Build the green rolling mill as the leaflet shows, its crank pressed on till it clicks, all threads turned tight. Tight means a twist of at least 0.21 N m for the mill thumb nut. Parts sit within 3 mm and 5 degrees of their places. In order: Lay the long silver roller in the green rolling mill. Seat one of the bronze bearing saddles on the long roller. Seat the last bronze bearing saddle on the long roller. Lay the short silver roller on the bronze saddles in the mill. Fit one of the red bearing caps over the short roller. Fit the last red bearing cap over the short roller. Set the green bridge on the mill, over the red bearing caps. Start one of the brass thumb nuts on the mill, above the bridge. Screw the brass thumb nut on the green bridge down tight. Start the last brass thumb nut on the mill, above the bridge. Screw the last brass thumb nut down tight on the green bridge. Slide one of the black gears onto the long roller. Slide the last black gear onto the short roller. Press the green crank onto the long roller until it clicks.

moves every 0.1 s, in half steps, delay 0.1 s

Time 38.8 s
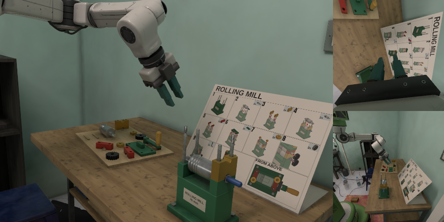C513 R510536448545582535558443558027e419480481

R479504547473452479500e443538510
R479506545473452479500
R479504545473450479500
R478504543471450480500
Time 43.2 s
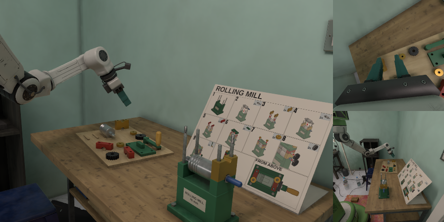C513 R462561550548582531543509410035e391531463

R476568550495488495500
R485560528
R494542511
R498522502
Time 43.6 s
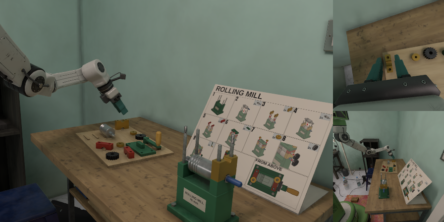C513 R457575560548582531554500416035e394526466

hold
hold
hold
hold
R500508500
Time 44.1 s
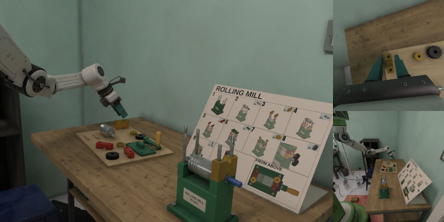C513 R457578561548582531554500416035e395527466

R500518500500498500500
R500528500
R500532500500500500465
R500528500
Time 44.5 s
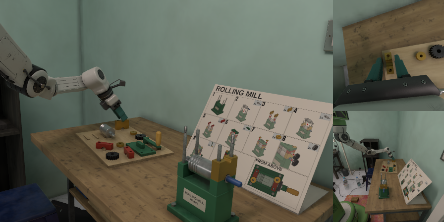C513 R456583561548582531555500416035e396527466

R500518500
R500510500
hold
hold
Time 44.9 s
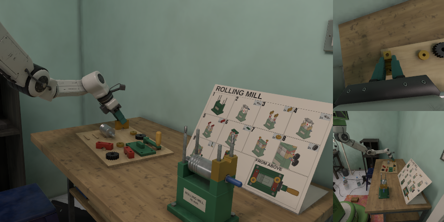C513 R456586561548582531555500416020e397527466

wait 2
R500486500
R500468498
R501438496e480500500
R503420487502502500500e475502499
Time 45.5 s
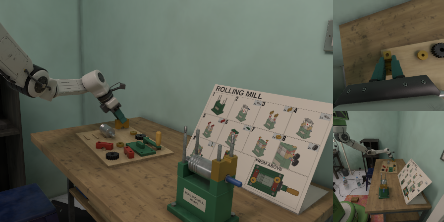C513 R457583561548582531555500416020e396527466

R512410469507514505500e474510491
R518410449517528511500e474520485
R520422441524540515500e474522483
R520436439526546517500e476518485
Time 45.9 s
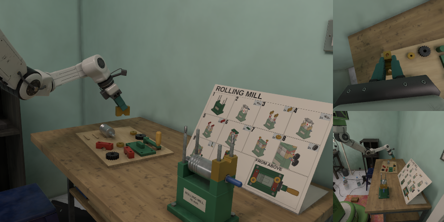C513 R458566555548582532546507412020e391529464

R522448438528550519500e481514486
R520456441530550518500e481510488
R519462443530550518500
R519466445529552520500
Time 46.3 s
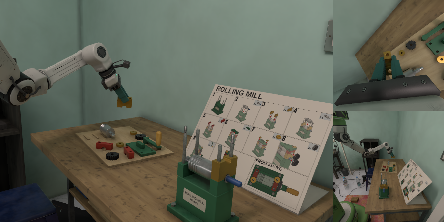C513 R463554541547582532507533406020e385533460

R518470447529552520500
R518472449529550520500
R516474452528550519500
R516476452528550519500
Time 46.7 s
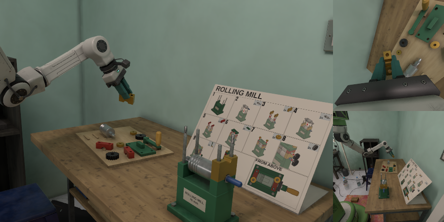C513 R467548530547582532468550419020e383534459

R515478454529550520500e482492504
R515478454529548520500e481490508
R515480454528548519500e483488508
R515482454528550519500
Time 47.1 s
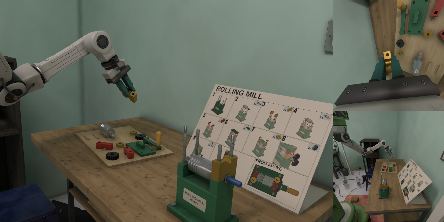C513 R470544520547582533436557449020e379532460

R515480456529550520500
R514482458529548520500
R514484458528548519500
R515484456528550519500
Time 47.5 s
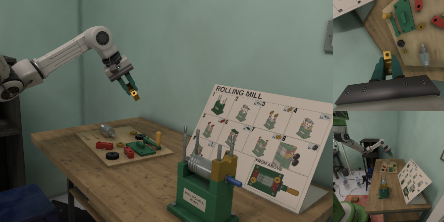C513 R473541511547582533416553488020e377529462

R515484456529550520500e488474519
R514484458529548520500e488470521
R512484459529548520500e492470520
R514486458529550520500e494470520
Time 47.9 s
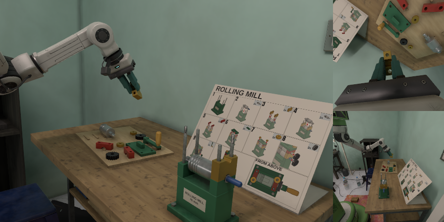C513 R476538502546582533412538529020e375523466

R514486458529550520500e496468521
R514486458528548519500e498466521
R514486458528548519500e500464520
R514488458529550520500e505462522
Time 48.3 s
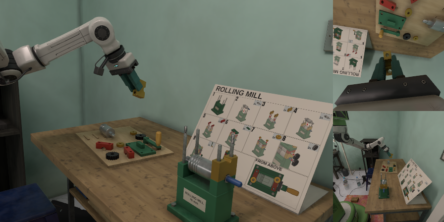C513 R479536493546582534425515565020e375516471

R514488458529550520500e507460523
R514488458527548521500e509456525
R514488458527548521500
R514488458529550520500
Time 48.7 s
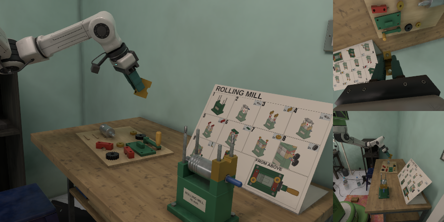C513 R482534485546582534449493586020e376510474

R514488458528550519500
R514488458528548519500
R515490456527548521500
R515490456527548521500
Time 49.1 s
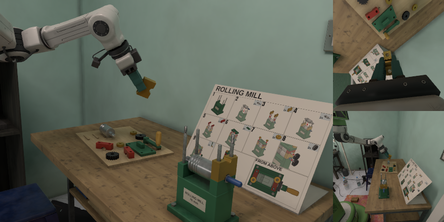C513 R485532475546582535490466594020e381498480

R513490456529548520500e532446518
R513490456529550520500e534446515
R515490456527550521500e536444515
R515490456527548521500
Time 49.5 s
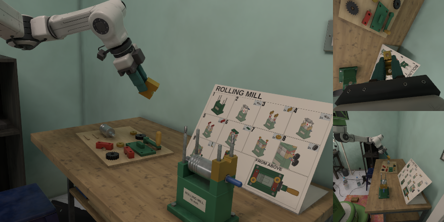C513 R488530466545582535529450581020e389487483

R515490454529548520500
R515490454529550520500
R515490454527550521500
R514490452527548521500
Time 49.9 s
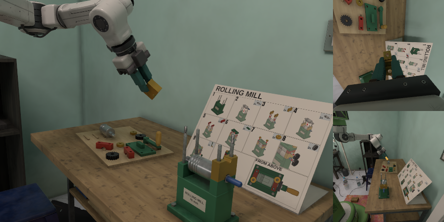C513 R491529458545582536559443557020e397479484

R516490450527548521500
R516492450527548521500
R518492449527548521500e561450489
R518492447527550521500e566448482
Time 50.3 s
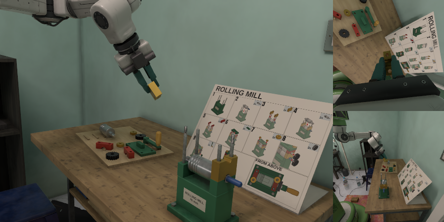C513 R494528448544582536582447521020e409469483

R517494445527550521500
R519494443527548521500
R520494441527548521500
R521494436527550523500
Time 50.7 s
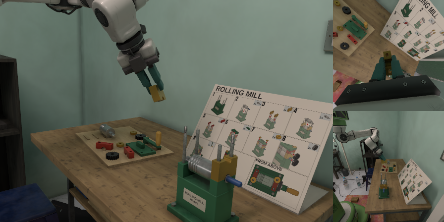C513 R499527435544582536589463475020e427458477

R520494432527550523500
R524496428527548521500
R528498419527548521500e589470438
R527500417525546519500e586474433
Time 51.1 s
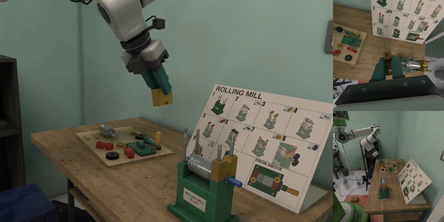C513 R503526422544582537580483443020e440453470

R517500443515530513500
hold
R500498500
hold
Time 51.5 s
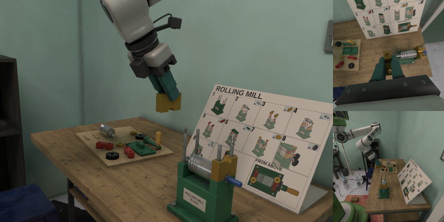C513 R507527411544582537566498425020e451450461

hold
hold
R511504465502502502500
R521512434504504501500
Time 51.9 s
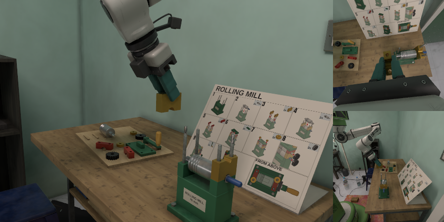C513 R507527409544582537566498425020e454451460

R521516434502504502500
R512514461
R506508482
R502502491
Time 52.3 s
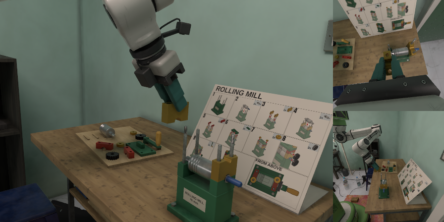C513 R511530399544582537565500424020e462454453

hold
hold
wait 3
R505498505
R515498513
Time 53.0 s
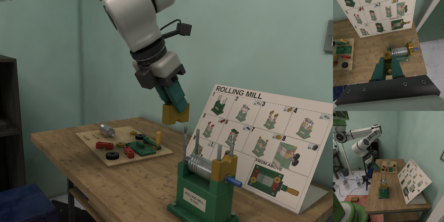C513 R511530399544582537565500424020e463455452

R525498521e491494508
R530500524e491494508
R532502526
R532504526
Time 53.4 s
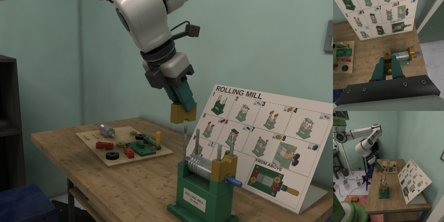C513 R516531403544582537565500424020e461454453

R525504523
R517504515
R508506507
R502508502
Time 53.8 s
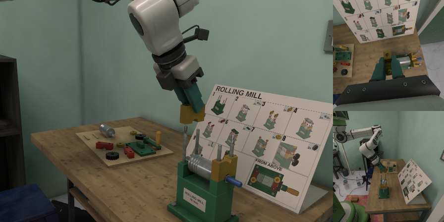C513 R521532408544582537565500424020e460455455

R500514500
R500518500
R500522498
R500524498
